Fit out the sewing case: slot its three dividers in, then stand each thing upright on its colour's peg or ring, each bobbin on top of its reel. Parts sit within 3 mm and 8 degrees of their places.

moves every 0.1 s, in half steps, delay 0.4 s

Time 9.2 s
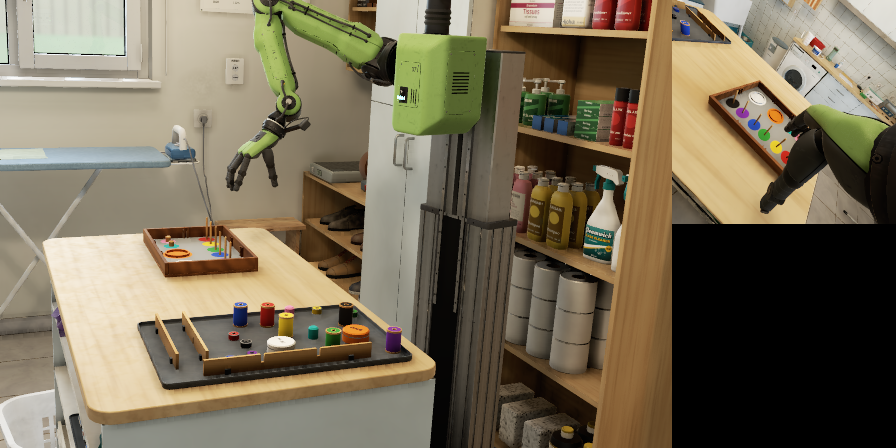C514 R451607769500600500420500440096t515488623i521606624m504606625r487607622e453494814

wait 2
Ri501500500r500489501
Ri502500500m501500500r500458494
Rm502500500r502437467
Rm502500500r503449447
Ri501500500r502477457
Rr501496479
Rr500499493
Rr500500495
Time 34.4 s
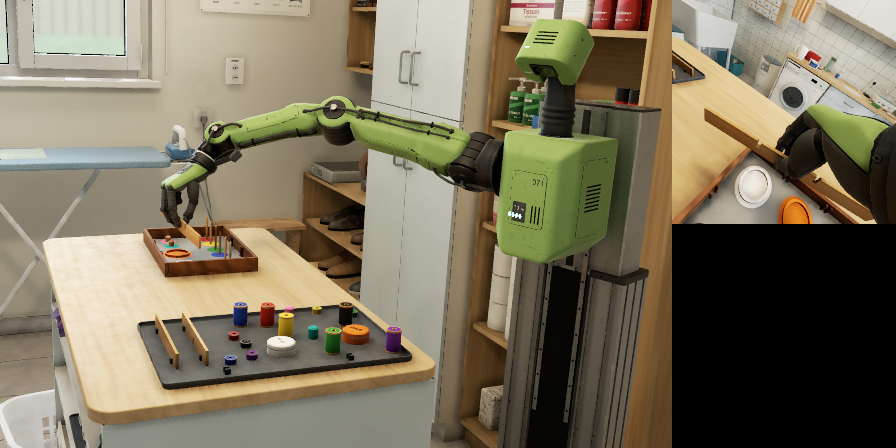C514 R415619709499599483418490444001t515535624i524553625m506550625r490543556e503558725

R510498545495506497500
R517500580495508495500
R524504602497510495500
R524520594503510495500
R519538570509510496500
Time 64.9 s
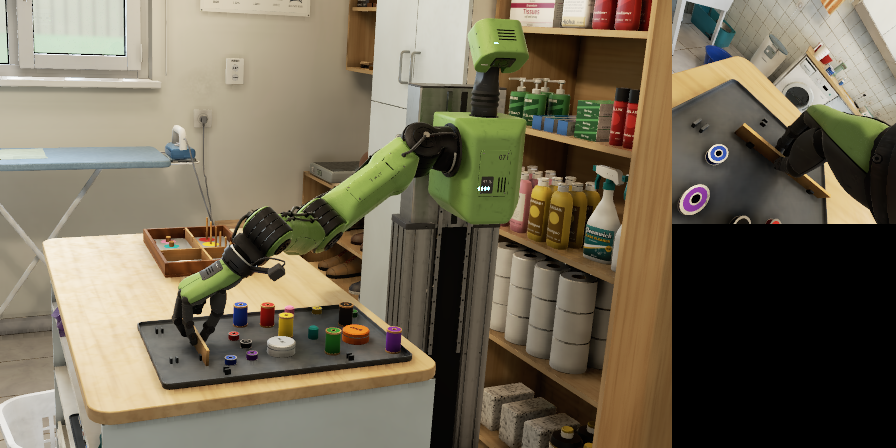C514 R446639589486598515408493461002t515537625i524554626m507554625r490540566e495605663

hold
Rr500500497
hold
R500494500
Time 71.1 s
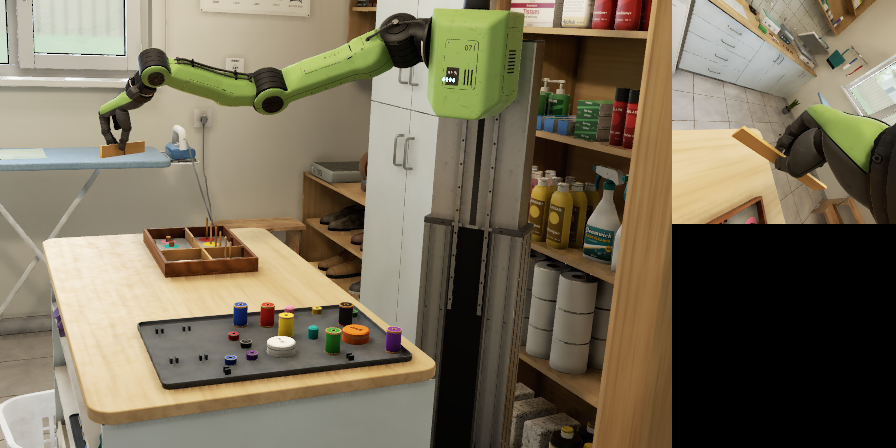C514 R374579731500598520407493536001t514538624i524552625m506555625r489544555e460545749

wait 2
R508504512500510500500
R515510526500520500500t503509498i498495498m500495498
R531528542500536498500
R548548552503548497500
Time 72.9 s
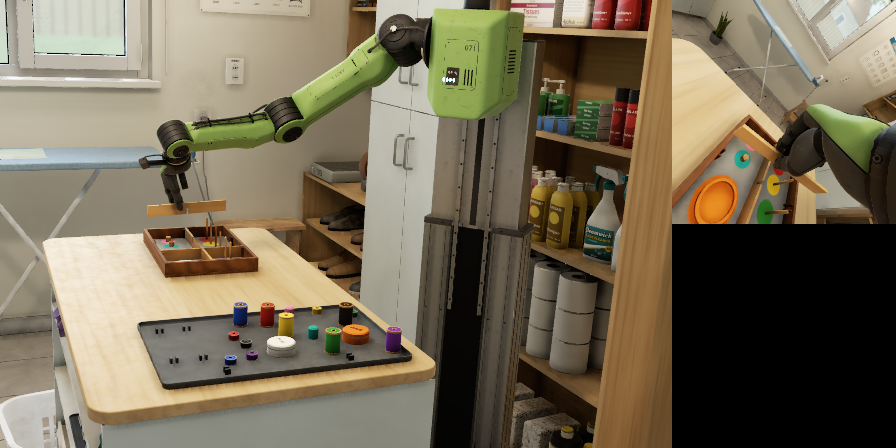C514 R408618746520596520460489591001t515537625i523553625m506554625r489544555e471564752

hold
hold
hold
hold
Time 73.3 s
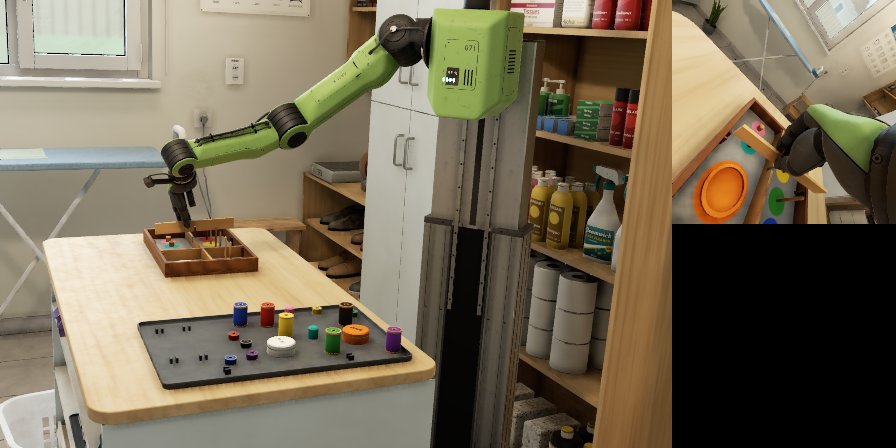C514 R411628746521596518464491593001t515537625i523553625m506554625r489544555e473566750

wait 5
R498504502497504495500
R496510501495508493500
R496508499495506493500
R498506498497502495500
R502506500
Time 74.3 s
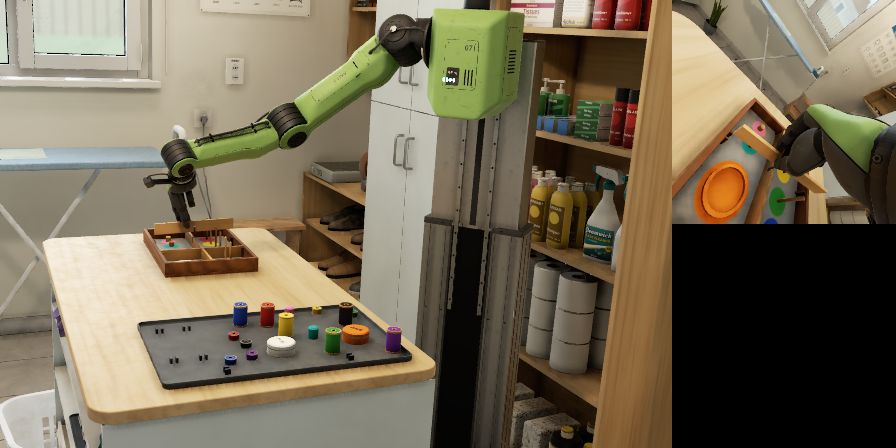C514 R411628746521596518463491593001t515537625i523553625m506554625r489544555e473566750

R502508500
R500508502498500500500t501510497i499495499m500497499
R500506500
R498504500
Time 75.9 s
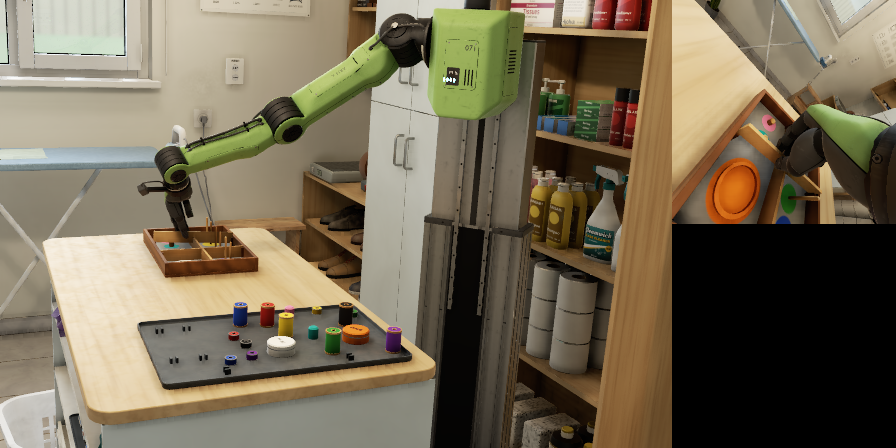C514 R410634746526596511467499594001t514538624i523553626m506554625r489544555e470562743

R500516498498500502500
R500516498498500502500
R500514498
R500508498498500500500
R500504500
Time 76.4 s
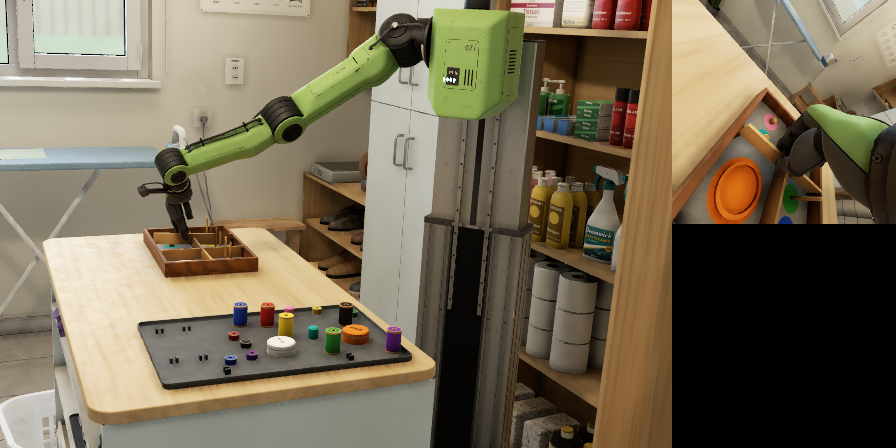C514 R410636746526596510467500594001t514538624i523553626m506554625r489544555e470562742

hold
hold
hold
hold
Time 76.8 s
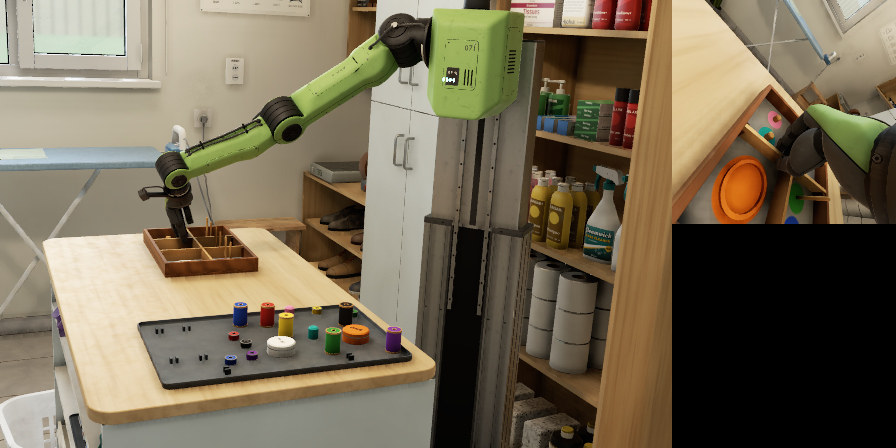C514 R410638746526596508467501594001t515538624i524553626m507554625r489544555e470561741

hold
Rt502507498i499495498m500497499
R500500498t501502500i500498500m500499500
Rt500499500i500501500m500501500
R500498500500502500500t500498500i500502500m500502500
R500486500500508500500t500497500i499502499m500503500
R500468500502516498500t500496500i500506501m500504500
R500444498503526497500t500495500i501512500m500505500r500498504
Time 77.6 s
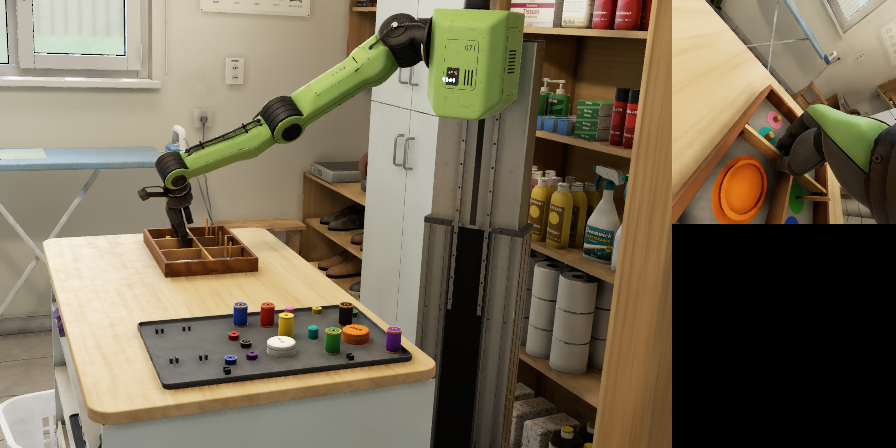C514 R410638746526596508467501594002t515537625i524554627m507555625r489544555e470561741

R500430498503532497500t501497500i501513499r500499505
R500436502503528497500t501499500i500506498m500503500r501499505
R502454502502520498500i500501499r501499506
R502476500502510498500
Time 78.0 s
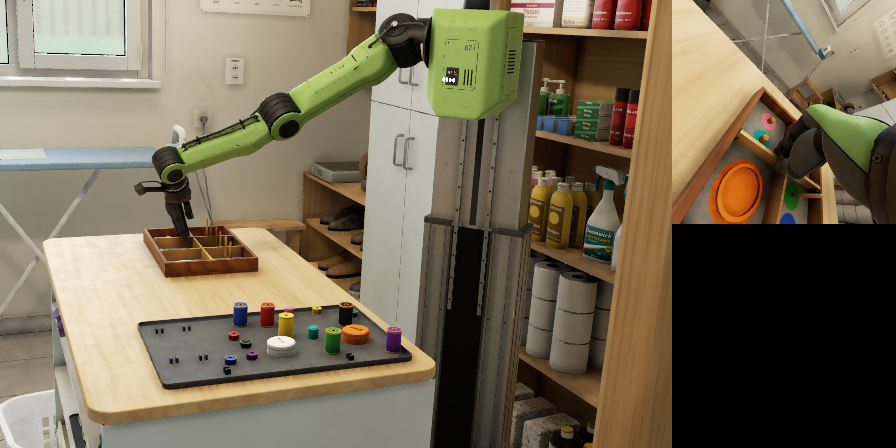C514 R409634746527596507475500597008t514533625i523554627m507558625r489544555e469559740

R502492500r500499504
R502500500500500500500i500499500
Rr500499502
B500500501
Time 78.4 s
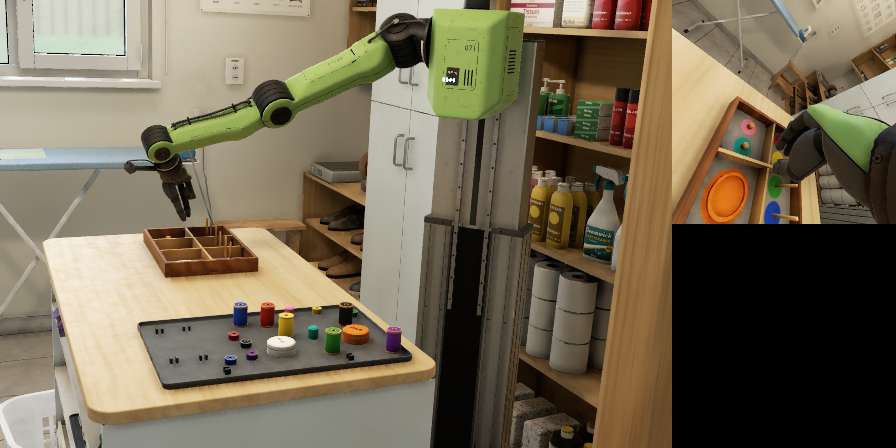C514 R409622746530595503493499600016t515531625i524563626m507562625r490541563e465552738

B500500510
B500500527
R501500496 B500500545
B500500557
R503498495 B500500562
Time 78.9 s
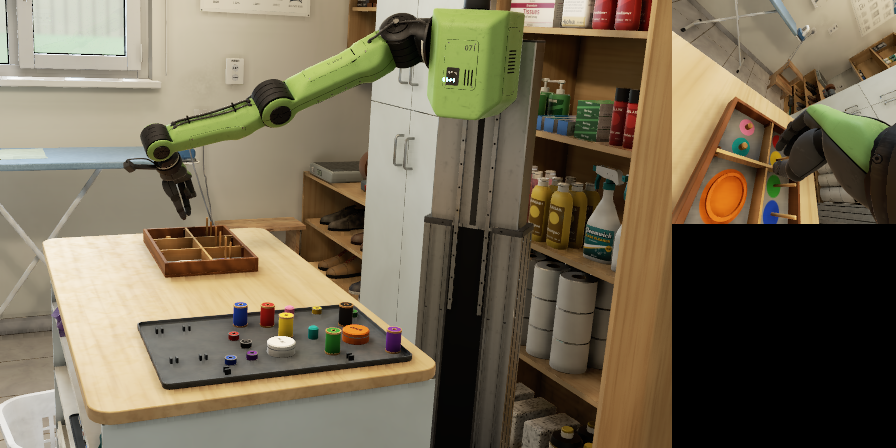C514 R409622745530595503493499600015t515531625i524562626m507562625r490540566e464552738

B500500558
B500500547
B500500530
R497500503 B500500512
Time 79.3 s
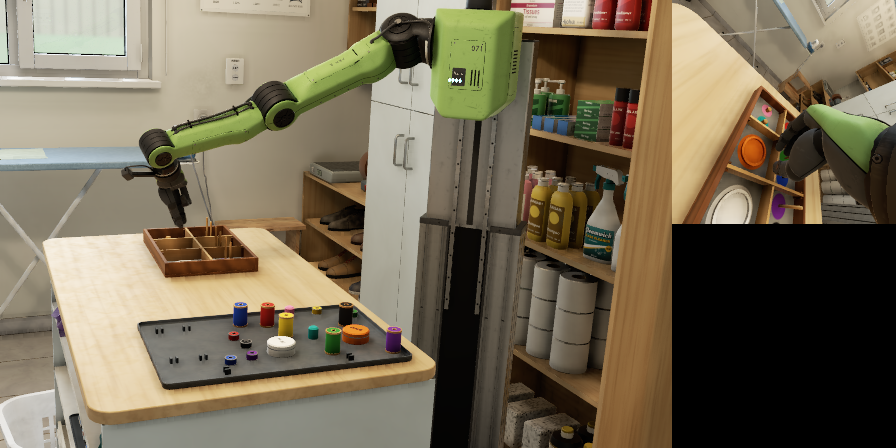C514 R412622721529595507480499598015t515531625i524562626m507562625r490540566e467551724

R497500505
hold
hold
hold
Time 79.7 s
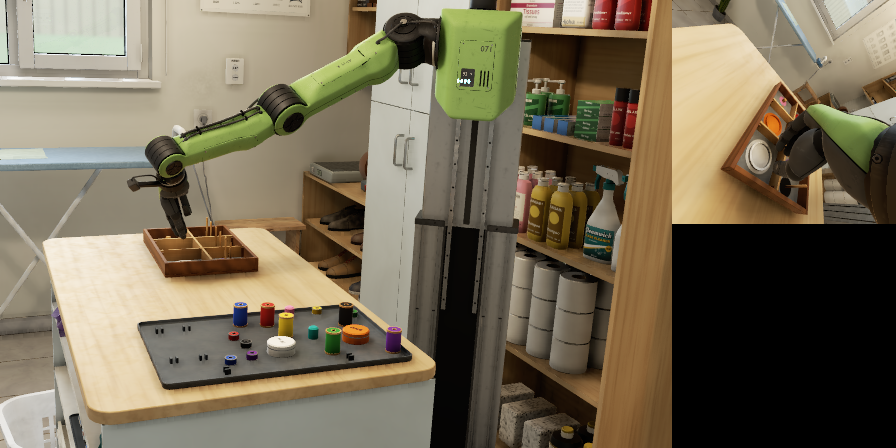C514 R417622699528595511468498595015t515531625i524562626m507562625r490540566e472552708

hold
R494500490498490502500t500496500i500505500m500505500
R486500478495480503500t500492500i500509500m500508500
R480500461490464506500i500508500
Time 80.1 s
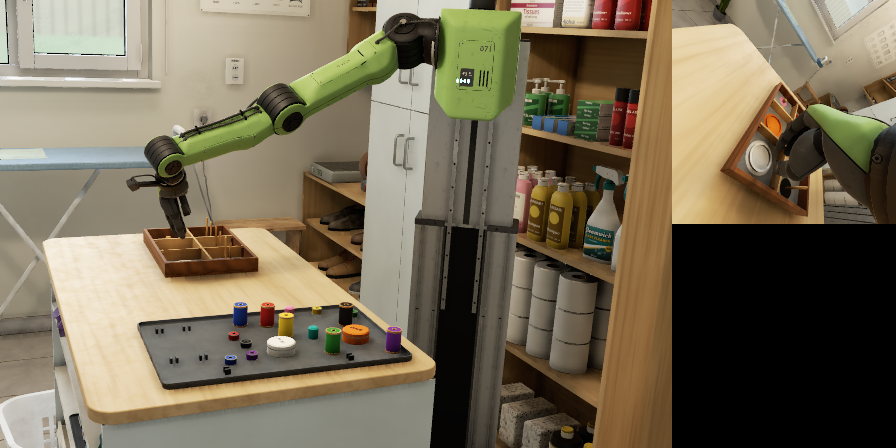C514 R416622700528595511468499595015t515531625i524562626m507562625r490540566e471552708

R480500444488450508500
R487500429486442507500
R498502420486438507500
R514502413486434507500
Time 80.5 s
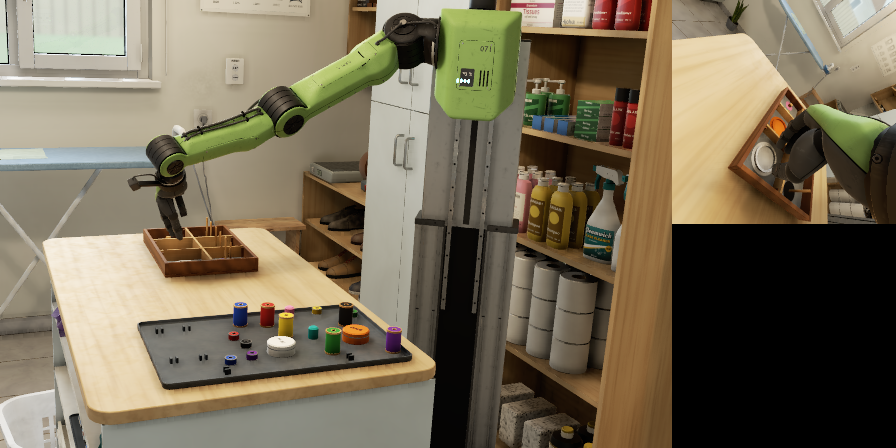C514 R414622697526596511458501591026t515526625i524568626m507568625r490540566e472553709

R527502410488434508500
R542502407487434505500
R555502404487436505500
R571502403487436505500
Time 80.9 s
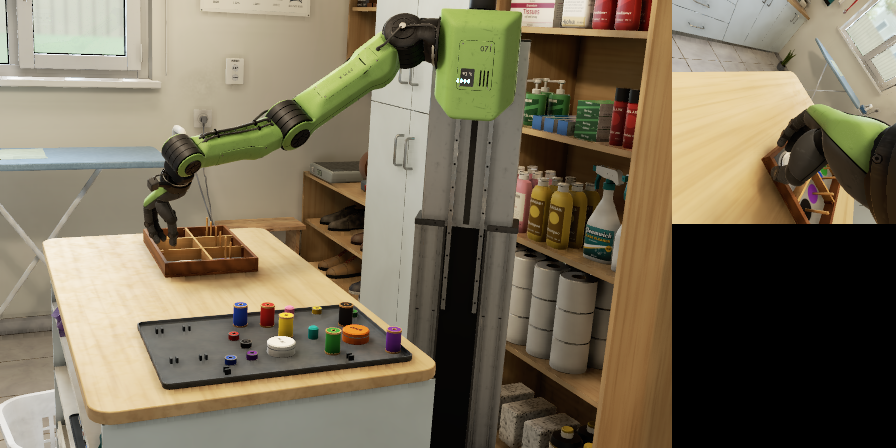C514 R412622682515598511423505564032t515524625i524571626m507570625r490540566e475561713

R582504408487438505500
R593506416487440503500
R601506425485444503500
R610506433485448503500
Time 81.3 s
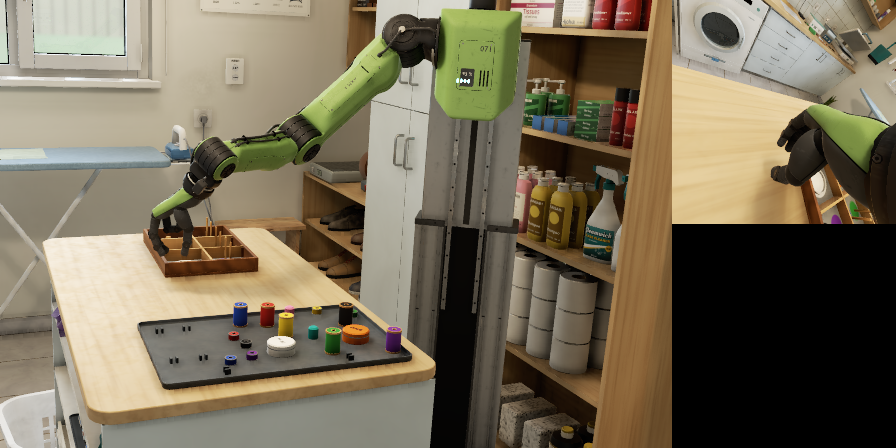C514 R422622662506600507402505519032t515524625i524571626m507570625r490540566e481570718

R614508442485450501500
R619512455485452501500
R620516468488456499500
R617520481490462498500
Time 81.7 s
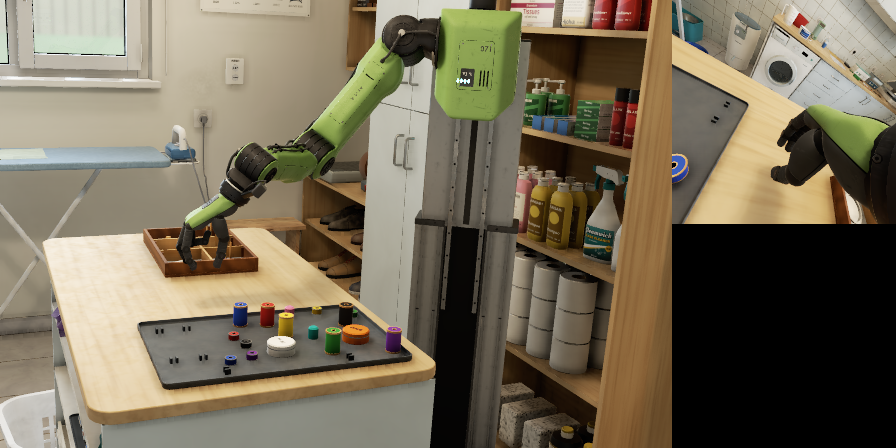C514 R443623645502600499403501474032t515524625i524571626m507570625r490540566e489578722

R607522491490468498500
R582518498493476496500
R555512502497486497500
R529506500498494498500
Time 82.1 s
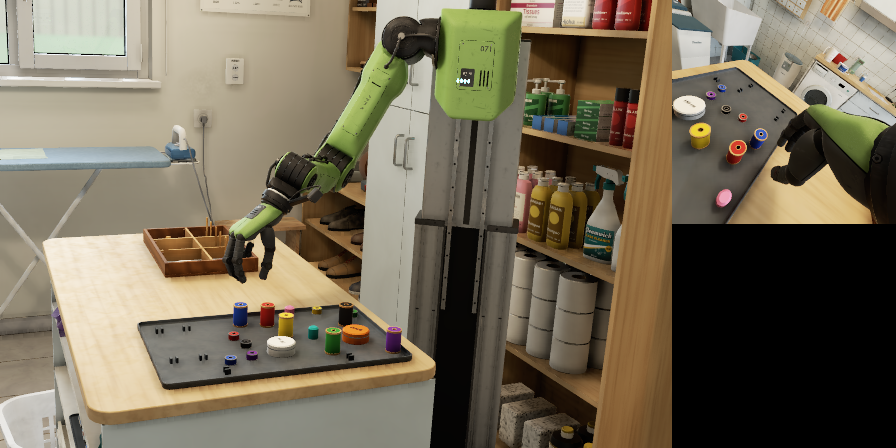C514 R468625636503599490418497443032t515524625i524571626m507570625r490540566e500587727

hold
R502502498
R500502500500500500500
hold
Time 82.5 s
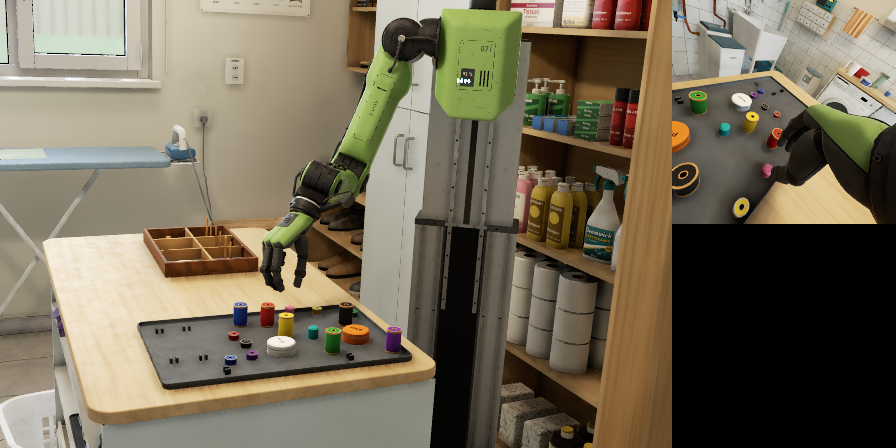C514 R483628636506599487427495431032t515524625i524571626m507570625r490540566e509592732

R500500500
hold
hold
hold
R500512500
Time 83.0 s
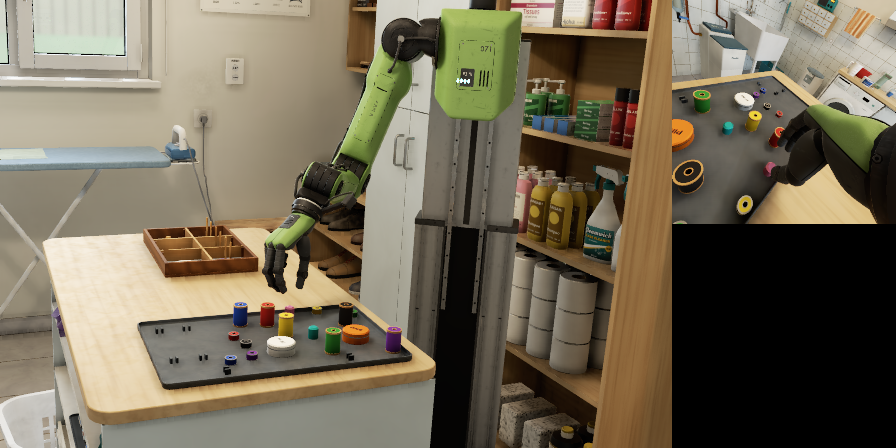C514 R483629636506599487428495431032t515524625i524571626m507570625r490540566e510592733

R500526498500498500500
R498542498
R498548500500498498500
R500540500
R500526500500498500500
R500512500
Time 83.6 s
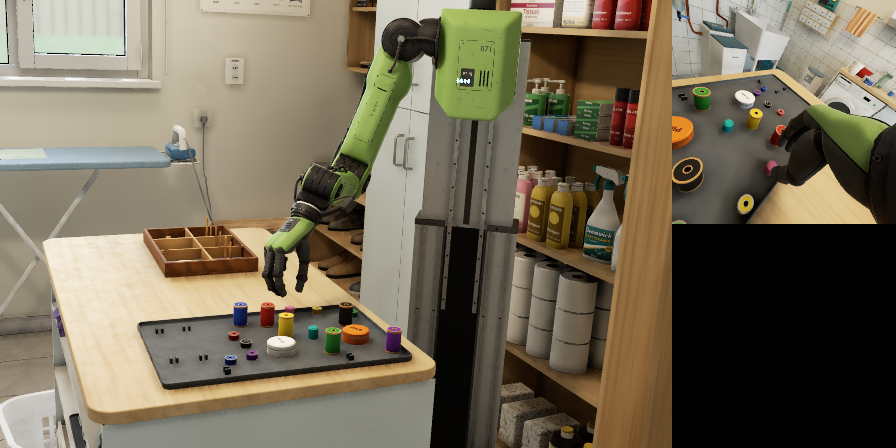C514 R483631636507599487428496431032t515524625i524571626m507570625r490540566e511592733

R500504500
hold
hold
Rt500506500i500495500m500496500
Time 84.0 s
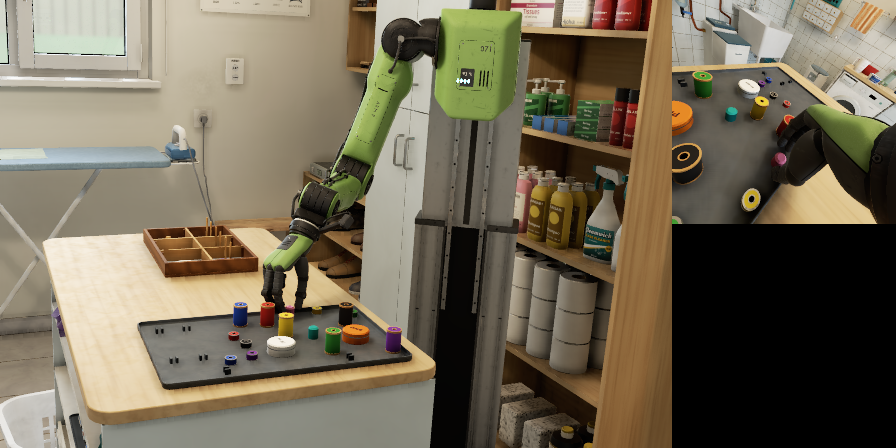C514 R483640636508599487429497430032t515524625i524571626m507570625r490540566e512592732

Rt500507500i500494500m500495500
Ri500494500
Rt500505500i500494500m500495500
Rt500504500i500494500m500495500
Rt500505500i500494500m500495500
